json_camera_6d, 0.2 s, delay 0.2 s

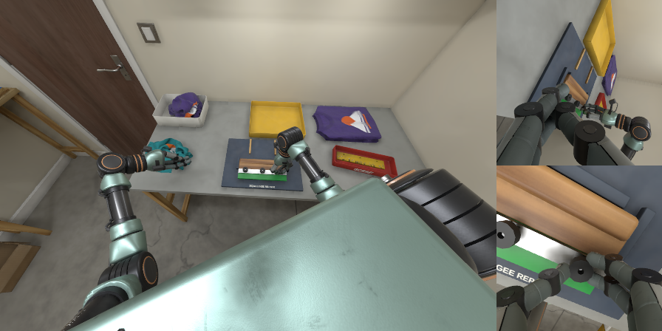R 154 25 804, 0 53 85, 90 -38 23, 15, tips 0 -17 144, 12 16 146, -12 15 146. L -252 -36 668, 69 -17 70, 40 -72 -57, 0, tips 0 -26 140, 12 -20 156, -12 -17 153. Base. Camera 1554, 0 -53 -85
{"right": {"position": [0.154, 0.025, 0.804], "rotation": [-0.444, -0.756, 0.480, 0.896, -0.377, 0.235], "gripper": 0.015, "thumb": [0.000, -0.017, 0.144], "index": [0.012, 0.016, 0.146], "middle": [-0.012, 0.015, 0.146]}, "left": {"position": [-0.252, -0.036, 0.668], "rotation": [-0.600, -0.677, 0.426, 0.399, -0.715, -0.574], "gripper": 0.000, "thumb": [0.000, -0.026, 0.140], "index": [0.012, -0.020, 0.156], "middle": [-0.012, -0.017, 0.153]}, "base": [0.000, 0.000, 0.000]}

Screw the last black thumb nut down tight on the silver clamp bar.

{"right": {"position": [0.154, 0.024, 0.806], "rotation": [0.455, -0.755, 0.472, 0.891, 0.384, -0.244], "gripper": 0.000, "thumb": [0.000, -0.004, 0.139], "index": [0.012, 0.005, 0.142], "middle": [-0.012, 0.005, 0.143]}, "left": {"position": [-0.253, -0.036, 0.668], "rotation": [-0.600, -0.677, 0.426, 0.398, -0.715, -0.575], "gripper": 0.000, "thumb": [0.000, -0.032, 0.135], "index": [0.012, -0.014, 0.154], "middle": [-0.012, -0.014, 0.154]}, "base": [0.000, 0.000, 0.000]}
